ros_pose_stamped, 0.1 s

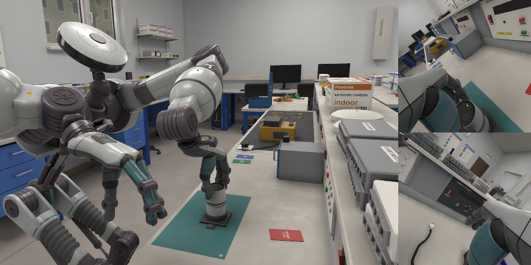R 585 -484 193, 28 -16 -95, 91 -28 31, 119, tips 21 -14 152, 30 130 154, 6 130 154. L 645 -132 101, 5 5 -100, -24 -97 -6, 49, tips 23 -22 153, 34 -93 155, 9 -92 154. Base. Camera 877 -918 458, -32 92 -22, 94 33 -2
right_pose: {position: {x: 0.5853, y: -0.4839, z: 0.1930}, orientation: {x: 0.796, y: 0.583, z: 0.066, w: 0.147}}
right_gripper: {position: 0.1190}
right_thumb: {thumb_x: 0.0214, thumb_y: -0.0136, thumb_z: 0.1519}
right_index: {index_x: 0.0299, index_y: 0.1296, index_z: 0.1536}
right_middle: {middle_x: 0.0058, middle_y: 0.1303, middle_z: 0.1545}
left_pose: {position: {x: 0.6447, y: -0.1322, z: 0.1011}, orientation: {x: -0.992, y: 0.121, z: -0.020, w: 0.027}}
left_gripper: {position: 0.0495}
left_thumb: {thumb_x: 0.0229, thumb_y: -0.0225, thumb_z: 0.1534}
left_index: {index_x: 0.0340, index_y: -0.0929, index_z: 0.1548}
left_middle: {middle_x: 0.0092, middle_y: -0.0917, middle_z: 0.1541}
base: {forward: 0.0000, left: 0.0000, turn_left: 0.000}

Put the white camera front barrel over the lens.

right_pose: {position: {x: 0.5852, y: -0.4835, z: 0.1936}, orientation: {x: 0.796, y: 0.583, z: 0.065, w: 0.147}}
right_thumb: {thumb_x: 0.0212, thumb_y: -0.0135, thumb_z: 0.1519}
right_index: {index_x: 0.0300, index_y: 0.1295, index_z: 0.1536}
right_middle: {middle_x: 0.0057, middle_y: 0.1302, middle_z: 0.1545}
left_pose: {position: {x: 0.6449, y: -0.1305, z: 0.0996}, orientation: {x: -0.992, y: 0.121, z: -0.017, w: 0.008}}
left_gripper: {position: 0.0346}
left_thumb: {thumb_x: 0.0239, thumb_y: -0.0406, thumb_z: 0.1504}
left_index: {index_x: 0.0329, index_y: -0.0838, index_z: 0.1534}
left_middle: {middle_x: 0.0090, middle_y: -0.0838, middle_z: 0.1521}
